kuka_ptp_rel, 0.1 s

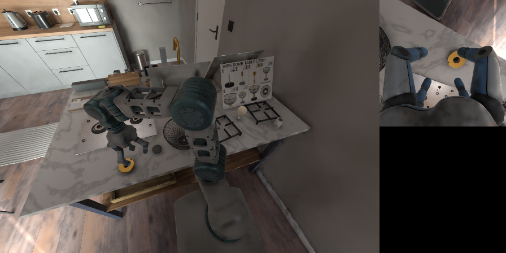R joints -11 -54 7 103 1 71 -13, 367 349 992, 0 -1 -100, 21 98 -1, 97, tips 0 -58 158, 58 0 158, 0 58 158, -57 0 157. Torso joints 550. Base. Head -11 49. Camera 16 149 1518, 64 -12 -76, -18 -98 0

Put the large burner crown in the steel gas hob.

PTP_REL {A1 -1.07, A2 0.37, A3 2.44, A4 -1.83, A5 -0.22, A6 -0.68, A7 -3.14}
GRIP(97.4)
